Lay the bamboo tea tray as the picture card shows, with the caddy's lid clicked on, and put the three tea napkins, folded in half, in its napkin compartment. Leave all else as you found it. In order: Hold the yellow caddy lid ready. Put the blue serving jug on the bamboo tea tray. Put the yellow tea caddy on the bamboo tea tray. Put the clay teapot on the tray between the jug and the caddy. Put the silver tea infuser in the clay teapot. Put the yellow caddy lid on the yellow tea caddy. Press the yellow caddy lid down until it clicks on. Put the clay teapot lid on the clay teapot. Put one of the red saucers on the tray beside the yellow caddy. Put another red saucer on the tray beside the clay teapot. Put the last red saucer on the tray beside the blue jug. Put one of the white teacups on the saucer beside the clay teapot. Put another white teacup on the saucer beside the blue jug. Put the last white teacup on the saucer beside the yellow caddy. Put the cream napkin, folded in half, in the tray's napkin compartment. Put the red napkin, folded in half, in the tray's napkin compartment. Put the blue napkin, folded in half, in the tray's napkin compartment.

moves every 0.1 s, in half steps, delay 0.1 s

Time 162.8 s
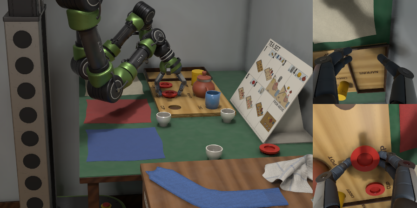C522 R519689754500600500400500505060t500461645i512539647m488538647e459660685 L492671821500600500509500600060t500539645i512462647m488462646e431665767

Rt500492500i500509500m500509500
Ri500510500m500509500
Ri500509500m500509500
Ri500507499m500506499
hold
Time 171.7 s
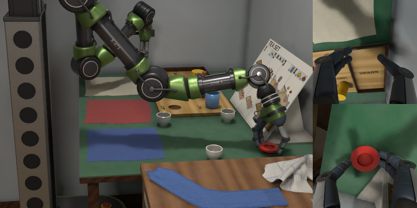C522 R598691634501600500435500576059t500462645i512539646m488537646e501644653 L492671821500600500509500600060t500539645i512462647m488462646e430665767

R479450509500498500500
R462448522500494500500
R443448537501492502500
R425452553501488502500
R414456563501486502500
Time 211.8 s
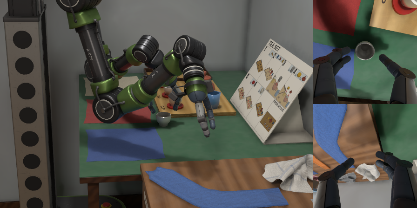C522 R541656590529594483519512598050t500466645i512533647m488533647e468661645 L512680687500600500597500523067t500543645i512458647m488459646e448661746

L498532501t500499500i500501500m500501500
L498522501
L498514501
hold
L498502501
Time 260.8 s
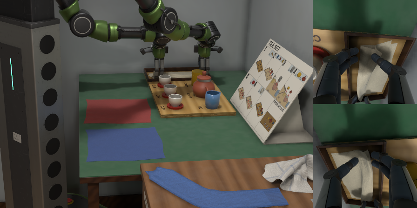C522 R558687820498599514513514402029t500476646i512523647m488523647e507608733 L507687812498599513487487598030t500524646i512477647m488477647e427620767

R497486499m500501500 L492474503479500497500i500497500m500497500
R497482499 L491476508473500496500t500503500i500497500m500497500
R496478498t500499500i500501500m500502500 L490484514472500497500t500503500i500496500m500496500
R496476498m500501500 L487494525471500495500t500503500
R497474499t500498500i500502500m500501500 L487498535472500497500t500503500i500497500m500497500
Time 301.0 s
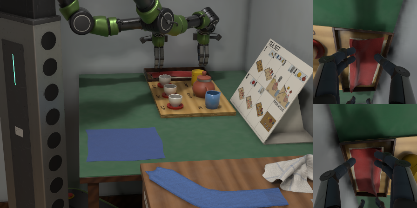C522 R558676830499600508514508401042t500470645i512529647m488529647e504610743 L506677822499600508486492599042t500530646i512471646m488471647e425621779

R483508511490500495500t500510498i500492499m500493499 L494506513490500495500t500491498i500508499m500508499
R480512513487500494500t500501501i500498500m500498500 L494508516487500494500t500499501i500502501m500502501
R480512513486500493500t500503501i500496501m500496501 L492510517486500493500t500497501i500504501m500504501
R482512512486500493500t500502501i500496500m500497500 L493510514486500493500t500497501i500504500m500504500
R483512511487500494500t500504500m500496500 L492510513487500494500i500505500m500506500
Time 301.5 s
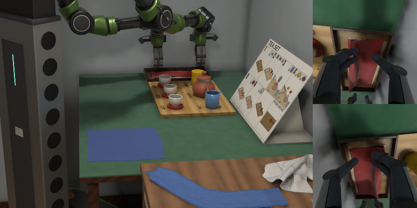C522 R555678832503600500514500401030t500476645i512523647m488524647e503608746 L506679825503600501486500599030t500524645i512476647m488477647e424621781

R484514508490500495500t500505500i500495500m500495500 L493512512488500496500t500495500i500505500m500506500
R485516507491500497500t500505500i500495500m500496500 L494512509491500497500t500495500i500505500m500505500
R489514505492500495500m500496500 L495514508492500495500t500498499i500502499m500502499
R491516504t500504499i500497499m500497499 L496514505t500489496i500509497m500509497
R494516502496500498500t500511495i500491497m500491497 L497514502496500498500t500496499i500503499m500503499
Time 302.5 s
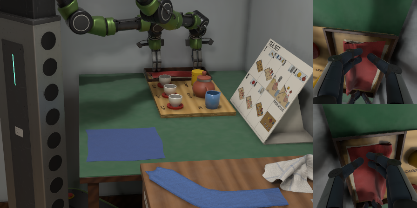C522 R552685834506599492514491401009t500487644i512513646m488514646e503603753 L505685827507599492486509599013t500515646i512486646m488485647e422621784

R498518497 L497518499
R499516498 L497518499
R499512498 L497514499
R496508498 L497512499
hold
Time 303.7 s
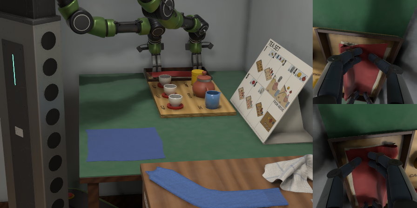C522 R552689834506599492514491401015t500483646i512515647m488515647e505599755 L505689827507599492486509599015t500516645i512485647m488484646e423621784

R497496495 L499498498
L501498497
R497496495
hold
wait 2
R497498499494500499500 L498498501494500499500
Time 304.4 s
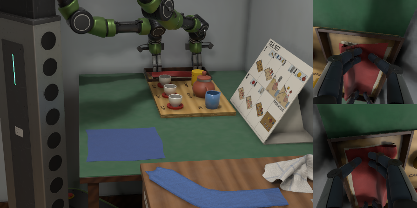C522 R552689834506599492513491401015t500483646i512515647m488515647e504600755 L505689827507599492486509599015t500516645i512485647m488484646e423621784

R497498499490500499500t500497500i500503500m500503500 L498498501490500499500t500503500i500497500m500498500
R498496497492500498500 L497500499
R497496492497500499500t500497500i500503500m500503500 L498500497497500499500t500504500i500495500m500496500
R497498488t500497500i500503500m500503500 L497500492t500503500
R497496488503500501500t500496500i500503500m500504500 L498498489503500501500t500505500i500495500m500496500
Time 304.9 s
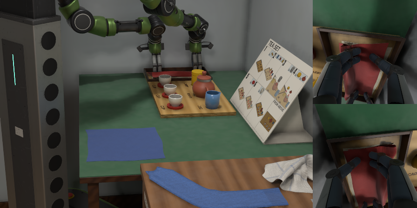C522 R552689834507599488513487402020t500481646i512518647m488518647e506596758 L505689827507599488486513598021t500519645i512482647m488482646e424620785

R497496488503500501500t500494500i500504500m500504500 L500498488503500501500t500506501i500495500m500496500
R497496488503500501500t500495500 L499498491503500501500t500506501i500495500m500496500
R498498489t500496500i500505500m500504500 L500498493t500506500i500496500m500496500
R498496489503500501500t500497500m500504500 L500498493503500501500t500507500i500496500m500495500
R498498489t500496500i500505500m500505500 L499498491t500507500i500496500
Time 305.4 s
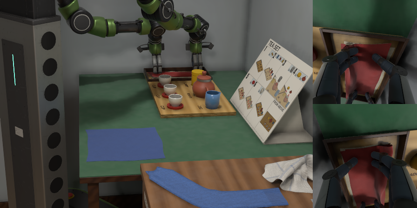C522 R552689832506599490513489402032t500474646i512524647m488523647e504601754 L505689825507599490486511598034t500527645i512476647m488476646e423621784

R498498489t500497500 L499498491t500507500i500496500m500495500
R499496491502500499500t500496500i500505500m500505500 L499498491502500499500t500507500i500496500m500496500
R498498489502500499500t500497500 L499500491502500499500t500507500i500495500m500495500
R498498489t500495500i500505500m500505500 L499500491t500506500m500496500
R498496489t500497500 L499498491t500506500i500494500m500494500
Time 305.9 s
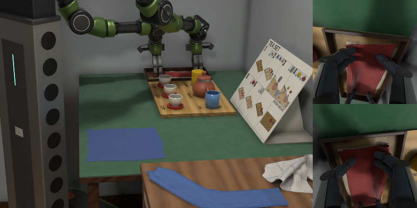C522 R552689830506599491514490401044t500469646i512530647m488530647e503604751 L506689823507599491486510599050t500536645i512470647m488470646e423621783

R499496491503500501500t500495500i500505500m500505500 L499498491t500505500m500496500
R499498491 L499498491503500501500t500506500i500494500m500495500
R499498491t500495500i500505500m500505500 L499500491t500504500m500496500
R499496491 L499498491t500505500i500495500m500495500
R499496491t500495500i500505500m500505500 L499498491t500501500m500496500
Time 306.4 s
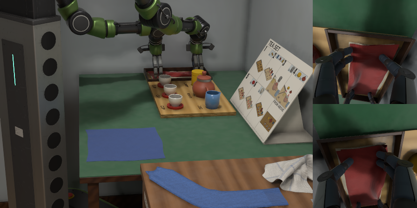C522 R553689829506600492514491401055t500463646i512536647m488536647e502607749 L506689822507599492486508599063t500543645i512463647m488463646e423621782

R499498491 L499498491t500501500i500495500m500495500
R499498491t500495500i500505500m500505500 L499498491
R498498489 L499498491t500502500i500495500m500495500
R498498489t500494500i500506500m500507500 L499498491
R498498489502500499500 L499498491t500503500i500496500m500495500
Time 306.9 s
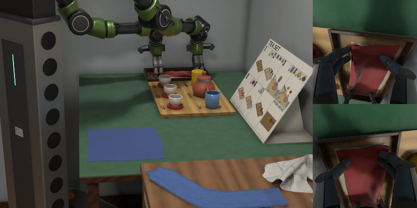C522 R553689827506600492514492401066t500457646i512541647m488541647e502608747 L506689820506600493486508599072t500545645i512457647m488457646e423621781

R499498491t500492500i500508500m500508500 Lt500503500i500496500
R499498491 L498498494
Rt500498500m500502500
hold
Rt500505500i500497500m500497500
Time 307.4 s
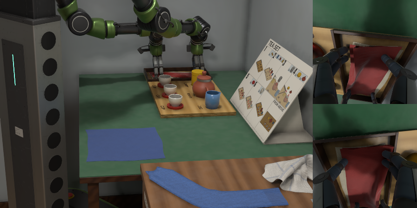C522 R553689826507600493514492401081t500450646i512548647m488548647e501610745 L506689819506600493486508599078t500548645i512453647m488453646e423622781

Rt500511500i500491500m500492500 L499500498
Rt500517498i500486499m500487499
Rt500512499
Rt500508499i500491499m500491499
Rt500494501i500503500m500503500 L497498499
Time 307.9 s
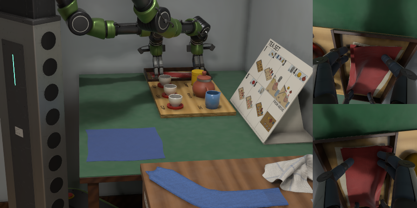C522 R553689826507600493514492401053t500466645i512536646m488536646e501610745 L506689819506600493486508599079t500549645i512453647m488453646e423622781

Rt500485501i500513501m500512501
hold
Rm500508500
hold
hold
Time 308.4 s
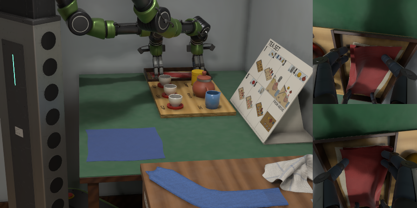C522 R553689826507600493514492401077t500452646i512547647m488547647e501610745 L506689819506600493486508599079t500549645i512453647m488453646e423622781

hold
R497500499 L498494497503500501500t500499500i500501500
L498488494t500497500i500503500m500502500
R498500501 L499476491506500501500t500493500i500505500m500505500
R498500501 L499468491506500501500t500496500i500503500m500504500
R498500504 L499464491507500503500t500494500i500505500m500505500
R498500504 L496468493507500503500t500486498i500511499m500511499
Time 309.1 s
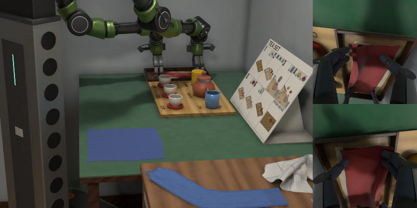C522 R553689826506600493514492401078t500452646i512547647m488547647e501610746 L506686818506600495486506599070t500544645i512456647m488457646e422622780

R497500507t500499500 L496474498508500505500t500498500i500501500m500502500
R497500507 L495484503508500505500t500490499i500508499m500508499
R497498509 L493488512509500506500t500502501i500501500m500501500
R497498509 L491492520510500505500t500499500i500504500m500504500
R497498509500500500500 L490494525510500505500t500498500
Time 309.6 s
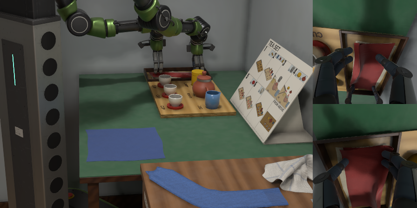C522 R553689827506600493514492401078t500452646i512547647m488547647e502608747 L506682818503600500486500599052t500534645i512464646m488465646e423622779

R497498507 L490496525510500505500t500492499i500505500m500505500
R498498504 L493500519508500505500t500498500i500502500m500501500
R498498501503500501500t500498500 L495502508508500505500t500492499i500507499m500507499
R501496497506500501500 L498508497507500503500t500502501i500501500m500501500
R501492494509500503500 L500514488506500501500t500502501m500499501
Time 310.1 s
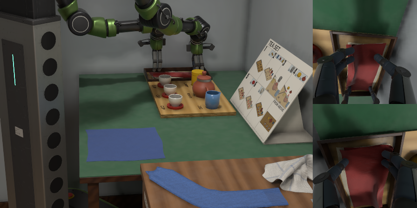C522 R553689829506600494514493401078t500452646i512547647m488547647e502607749 L504681823499600506486494599044t500530645i512468646m488469646e424621779

R503490493510500505500 L499520484504500500500i500499501m500499501
R503488491513500506500t500501500 L500524481504500500500
R505490492513500506500 L500524481
R503494491512500507500 L500522486
R503498493509500506500 L500518488
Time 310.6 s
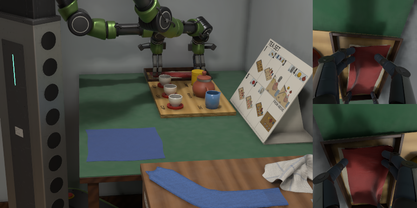C522 R554688828503600501514500401079t500451646i512547647m488547647e502610745 L505685820499600510486490599045t500532645i512469647m488469647e424621778

R501500494508500505500 L499516491
R500504496505500504500 L498512494
R500506496504500502500 L497510495
R498506497 L498508497
R499504498503500501500
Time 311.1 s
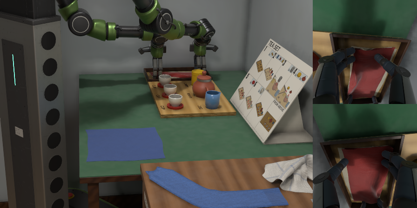C522 R555689827500600506514506401079t500451646i512547647m488547647e503611743 L505689818499600510486490599045t500532646i512469647m488470647e424621777

hold
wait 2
R497498499m500499500
R497492499t500506500i500496500m500496500
R497484499t500503500i500497500m500497500 L497494499
R497474499t500508500i500494500m500493500 L497490499
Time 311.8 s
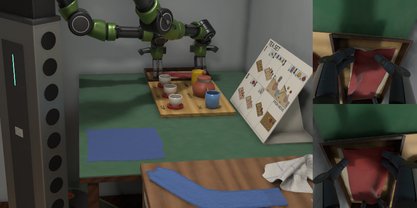C522 R555689827499600507513507401077t500452646i512547647m488546647e503611743 L505690818499600510486490599045t500532646i512469647m488470647e424621777

R496468498t500502500i500497500m500497500 L497484499
R496462498t500507500i500495500m500495500 L497478499
R496462498t500516498i500488499m500488499 L497474499
R496460498498500501500t500503500i500495500m500496500 L497472499t500499500i500501500
R495460496t500504500i500495500m500495500 L497468499t500496499i500504499m500503499
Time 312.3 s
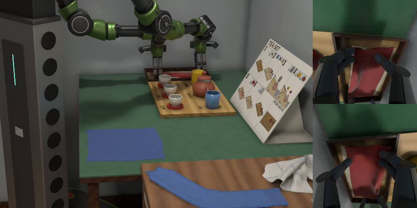C522 R555684827499600507514507401058t500463645i512539647m488538646e502612741 L505687818499600510486490599045t500532646i512469647m488470647e424621777

R493460497t500497500i500499500m500500501 L494464499t500497500i500503500m500503500
R491460497497500499500t500499500m500499500 L490456499497500499500t500493498i500505499m500506499
R490458495t500501500i500497500m500497500 L486448500494500499500t500498500i500502500m500502500
R488458493494500499500t500506499i500496499m500496499 L482442502492500498500t500496499i500504499m500503499
R488460493t500503500i500497500m500497500 L479442501490500499500t500490498i500508499m500507499
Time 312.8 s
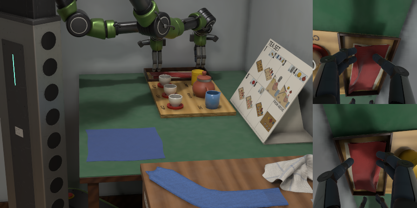C522 R554676827499600506514506401052t500465645i512534646m488534647e500614740 L504679818499600509486491599035t500526644i512474646m488474646e422622777

R490468495t500505500i500496500m500496500 L481450500t500499500i500501500m500501500
R492476495497500499500t500511498i500490499m500490499 L486462500493500500500t500493498i500506499m500506499
Rt500499500i500500501m500500501 Lt500506502i500497501m500497501
R496492498t500496501 L496488500
Ri500505501m500505501
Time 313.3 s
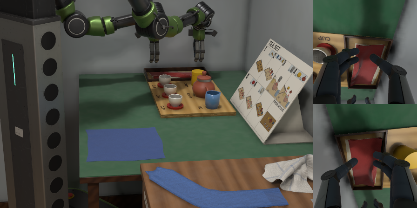C522 R552670826500600503514503401034t500475644i512526646m488526646e499615739 L501670818500600503486497599025t500520643i512479645m488479645e420623778

Ri500502500
hold
hold
R486496497 L486498497
R471496495t500501500i500499500m500499500 L472496494
R444492491 L444494491
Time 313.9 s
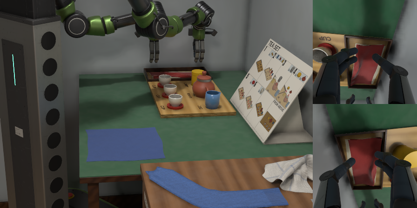C522 R552670825500600503514503401045t500468646i512531647m488531647e499615739 L501670818500600503486497599034t500526645i512476646m488475646e420623778

R418490487 L420492487
R399488484497500499500t500501500i500499500m500499500 L399490484
R388488482m500498500 L388488482497500499500
R385488481t500504499i500496499m500496499 L385488481
R385488481t500501500i500499500m500498500 L384488482i500499500
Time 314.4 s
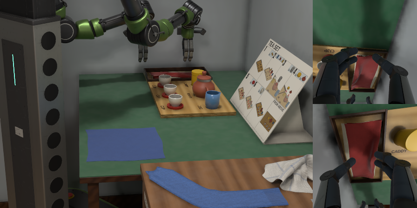C522 R537668823500600503513503401043t500470646i512530647m488530647e490621734 L486668816500600503486497599034t500526645i512476646m488475646e406629775

R385488481498500501500t500504499i500496499m500496499 L385488481498500501500
R385488481t500500501i500499500m500499500 L385488481498500501500
R385488481497500499500t500504499i500497499m500497499 L385488481
R385488481t500501500i500499500m500499500 L385488481498500501500
R388488482497500499500t500503499i500498500m500497500 L388488482498500501500
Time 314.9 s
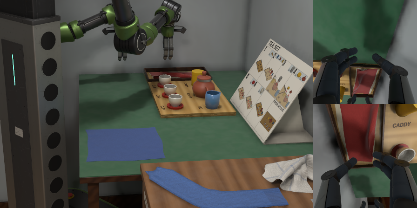C522 R514666820500600502513502401036t500473645i512527646m488526646e478627725 L464666812501600501486499599034t500526645i512475646m488475646e386633769

R394488480t500499501i500500501m500501501 L393490481
R414490484 L414492484498500501500
R437492488498500501500m500501500 L437494488
R464496492 L464496492
R483498496
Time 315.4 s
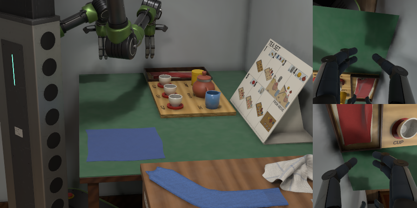C522 R495664816501600500513500401035t500473646i512526647m488526647e471630719 L444664809501600500486500599034t500526645i512475646m488475646e368633764

hold
L499498498
hold
hold
B500500498
B499500494
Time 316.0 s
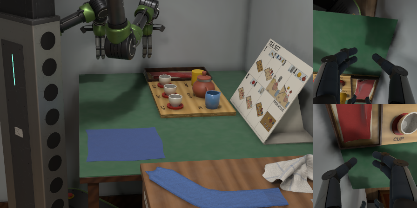C522 R493664816500600500513500401036t500473646i512526647m488525647e470630719 L442664809500600500486500599034t500526645i512475646m488475646e367632763

B498500487
B497499480
B496499473
B495499466
B494499459
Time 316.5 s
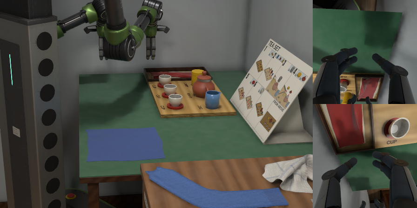C522 R499664809500600500507500400036t500473646i512526647m488525647e470630715 L448664805500600500493500600034t500526645i512475646m488475646e369632764

B494499453
B493499448
B492499442
B491499436
B490499431
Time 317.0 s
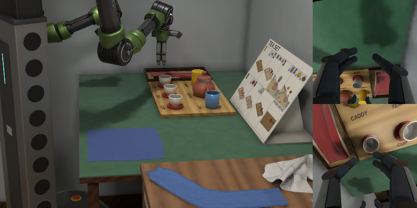C522 R512664788500600500488500401036t500473646i512526647m488525647e467630701 L461664793500600500512500599034t500526645i512475646m488475646e376632767

B490499427
B489499423
B489499420
B488498417
B488498415
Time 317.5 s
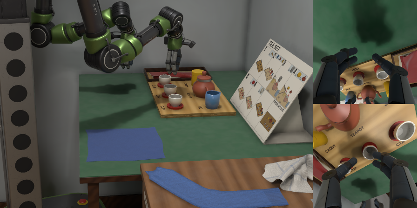C522 R524664753500600500462500408036t500473646i512526647m488525647e457630682 L476664772500600500538500593034t500526645i512475646m488475646e387632770

B488499413
B488499412
B488499411
B487498411
B487499411
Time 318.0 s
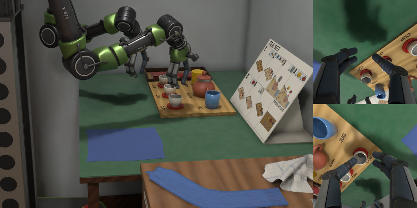C522 R526664710500600500435500424036t500473646i512526647m488525647e440630663 L486664743500600500565500576034t500526645i512475646m488475646e401632769

B488499412
B488499414
B488498417
B489498420
B490499423
